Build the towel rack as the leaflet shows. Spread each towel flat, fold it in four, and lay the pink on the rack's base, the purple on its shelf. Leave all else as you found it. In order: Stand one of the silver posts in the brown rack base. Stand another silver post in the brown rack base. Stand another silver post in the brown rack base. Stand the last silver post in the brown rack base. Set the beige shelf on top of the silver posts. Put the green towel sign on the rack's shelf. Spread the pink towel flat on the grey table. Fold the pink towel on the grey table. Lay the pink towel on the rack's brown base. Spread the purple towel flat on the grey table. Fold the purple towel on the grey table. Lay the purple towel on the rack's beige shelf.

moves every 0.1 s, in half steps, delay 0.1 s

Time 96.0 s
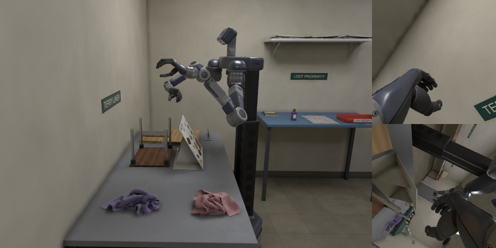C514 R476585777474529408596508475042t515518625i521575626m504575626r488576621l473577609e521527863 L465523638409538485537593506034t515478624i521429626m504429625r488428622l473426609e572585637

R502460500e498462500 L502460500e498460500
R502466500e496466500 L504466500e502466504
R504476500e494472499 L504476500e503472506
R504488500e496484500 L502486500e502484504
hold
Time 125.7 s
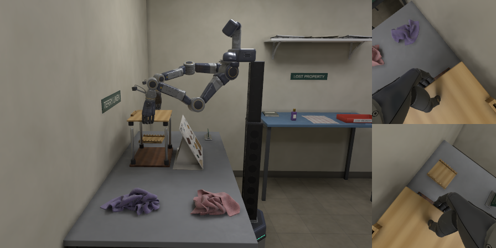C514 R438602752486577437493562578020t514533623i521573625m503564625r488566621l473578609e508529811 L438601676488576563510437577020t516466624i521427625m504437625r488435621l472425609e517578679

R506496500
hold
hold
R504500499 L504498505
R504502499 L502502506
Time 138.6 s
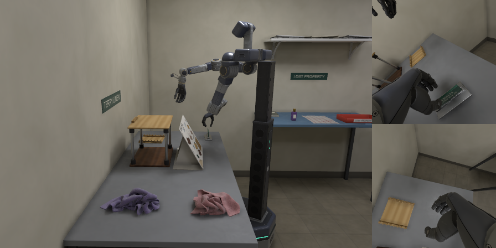C514 R480596841463578450526560576047t515516624i521578625m504578625r488578621l473580609e566524864 L548652833500600500599500489028t515475625i521432626m504432626r487431622l472429609e553598754

L500540500
L500536500500498500500
L502530499
L500526497
L500522497
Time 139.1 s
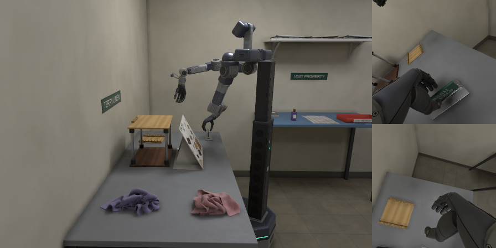C514 R480596841463578450526560576047t515516624i521578625m504578625r488578621l473580609e566524864 L548661833500600500600500491028t515475625i521432626m504432626r487431622l472429609e554598755

L502520499
L502514499
L502508499
L502504499
hold
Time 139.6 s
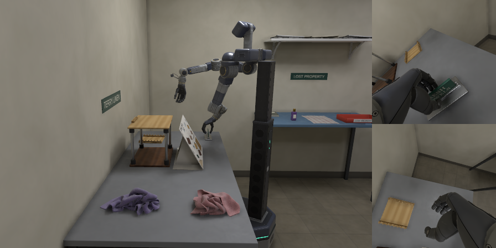C514 R480596841463578450526560576047t515516624i521578625m504578625r488578621l473580609e566524864 L548666833500600500600500491028t515475625i521432626m504432626r487431622l472429609e554597756

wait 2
Lt500495500i500506500m500505500r500505500l500505500
hold
Lt500495500i500506500m500506500r500505500l500505500
Lt500495500i500506500m500506500r500505500l500505500
Lt500495500i500506500m500506500r500505500l500505500
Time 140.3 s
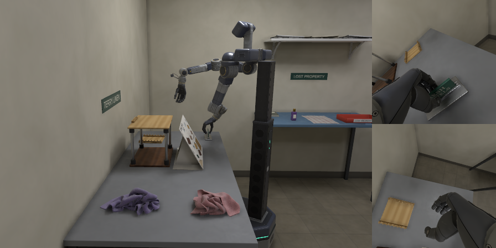C514 R480596841463578450526560576047t515516624i521578625m504578625r488578621l473580609e566524864 L548666833500600500600500491017t515469625i521438626m504438626r487436622l472435609e554597756

Lt500495500i500507500m500506500r500505500l500506500
Lt500495500i500507500m500506500r500505500l500506500
Lt500495500i500506500m500506500r500505500l500506500
Lt500498499i500503499m500501499r500507500l501508500
Lt501492497i499506497m500501498r500508500
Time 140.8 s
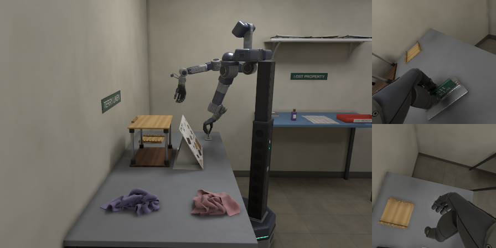C514 R480596841463578450526560576047t515516624i521578625m504578625r488578621l473580609e566524864 L548666833500600500600500491003t515464625i521446627m504446626r487445622l472444609e554597756

Lt501485494i499508496m500502498
Lt502482493i499510496m500504498r501503499
Lr501504498
Lr501505498l500501500
Lr501504498
Lt501483494
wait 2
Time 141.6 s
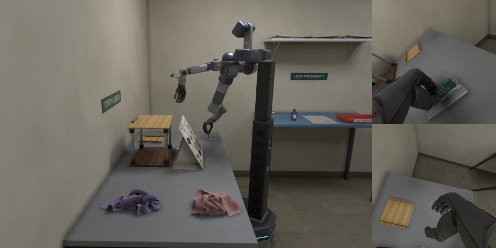C514 R480596841463578450526560576047t515516624i521578625m504578625r488578621l473580609e566524864 L548666833500600500600500490001t515463624i521447626m504447624r488449622l473450610e554597756

L502498499
hold
L502494499
L502486499e491496502
L502476499
L499466498
L499456496
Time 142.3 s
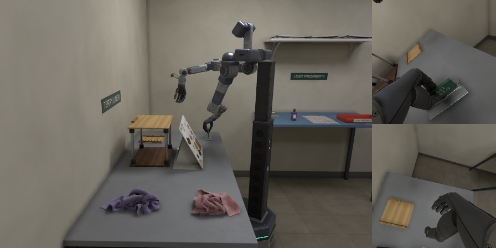C514 R480596841463578450526560576047t515516624i521578625m504578625r488578621l473580609e566524864 L548662833500600500600500490001t515463624i521446626m504447624r488449622l473450610e553597756

L498446494
L489438483500500503500
L476436468501500504500
L466436453500500506500
L454436442499500508500
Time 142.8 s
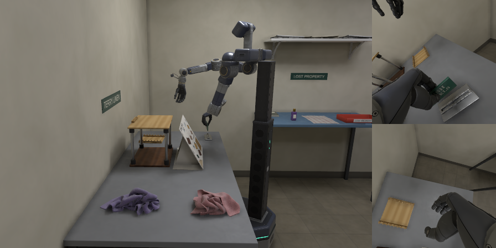C514 R480596841463578450526560576047t515516624i521578625m504578625r488578621l473580609e566524864 L542644826497600500600503491001t516463624i521446626m504447624r488450622l473450610e553600747

L450438438499500508500e516514439
L450438435499500508500e525514442
L449436436499500508500
L449436436499498508500
L450438438499498508500
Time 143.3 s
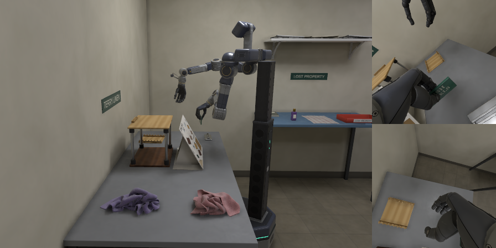C514 R479596841463578450526560576047t515516624i521578625m504578625r488578621l473580609e566524864 L527626809490599500599510491001t516463624i521446626m504447624r488450622l473450610e563603731

L450438438501500510500
L449438436501500510500
L450438435499500508500
L451438436499500508500
L450438438499500508500
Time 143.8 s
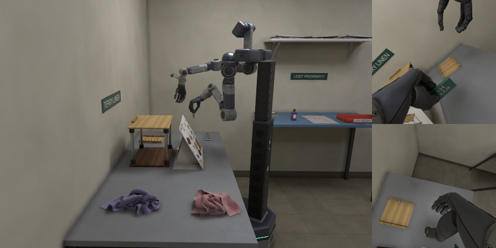C514 R480596841463578450526560576047t515516624i521578625m504578625r488578621l473580609e566524864 L513609791482598501598518491001t516463624i521446626m504447624r488450622l473450610e576604727

L450438438499500508500
L450436438499500508500
L447442437501500510500
L441454437501500510500
L434468438499500508500
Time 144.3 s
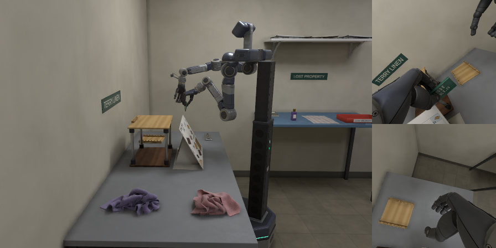C514 R479596841463578450526560576047t515516624i521578625m504578625r488578621l473580609e566524864 L498594776475597501596525491001t516463624i521446626m504447624r488450622l473450610e574604728

L427484439499500508500t500484494i499511495r500502499
R503498500 L423494440499500508500
L421498438499500508500
L421500438501500510500
L420500439501498510500
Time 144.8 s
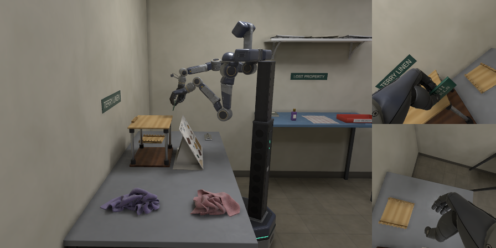C514 R479596841463578450526560576047t515516624i521578625m504578625r488578621l473580609e566524864 L474591757467594501594533490001t516462624i520446626m504447624r487450622l473450610e567604728

L420500439501498510500e461492478
L420500439499500508500
L420500439499500508500
L421500441501500510500
L421500441501500510500
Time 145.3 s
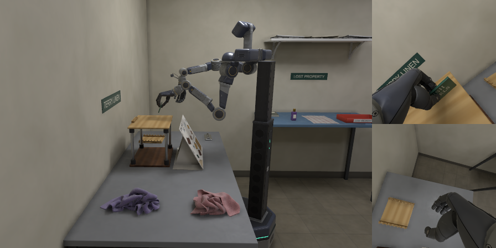C514 R479596841463578450526560576047t515516624i521578625m504578625r488578621l473580609e566524864 L453592741461592500592539491001t516462624i520446626m504447624r487450622l473450610e558602723

L421500441499500508500
L421498441499500508500
L421500444499500508500
L422500442499500508500
L426500447502500509500
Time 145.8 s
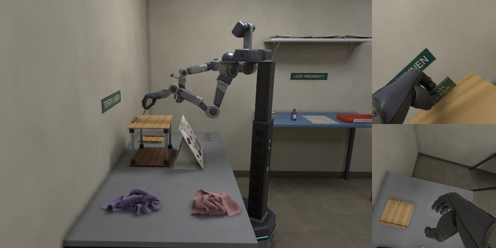C514 R479596841463578450526560576047t515516624i521578625m504578625r488578621l473580609e566524864 L427592723453588500588546490001t515462624i520446626m504447624r487450622l473450610e543595714

L440500457501500507500
L460500471500500506500e472478479
L480498486
L493498495
hold
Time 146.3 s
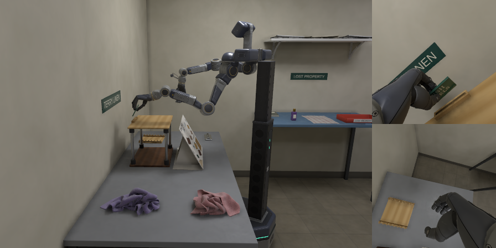C514 R479596841463578450526560576047t515516624i521578625m504578625r488578621l473580609e566524865 L416592715450587501586550491001t515462624i520446626m504447624r487450622l473450610e536590709

Lt499485494i500511496
hold
hold
hold
L505496503
